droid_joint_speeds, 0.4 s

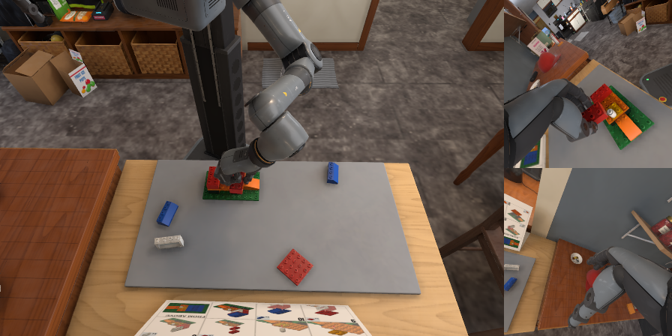R joints 97 40 -50 89 -112 102 -117, 526 42 476, 0 0 -100, 100 0 0, 96, tips 17 -13 122, 29 106 123, 6 107 125, -18 107 121. L joints -7 43 20 110 83 -97 -65, 419 408 117, 1 -1 -100, -31 95 -1, 25, tips 17 -28 123, 26 -70 124, 6 -69 124, -14 -43 57. Torso joints 753. Base. Camera 768 633 743, -51 -27 -81, -45 89 -2

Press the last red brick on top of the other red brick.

[0.00, 0.00, 0.00, 0.00, 0.00, 0.00, 0.00, 0.00, 0.000, 0.000, 0.000, 0.000, 0.000, 0.000, 0.000, 0.000, 0.000, 0.000, 0.000, 0.000, -0.18, -0.20, -0.26, 0.49, -0.31, 0.27, 0.47, 0.89, 0.000, 0.000, 0.000, 0.000, 0.000, 0.000, 0.000, 0.000, 0.000, 0.000, 0.000, 0.000, 0.000, 0.000, 0.000, 0.000]
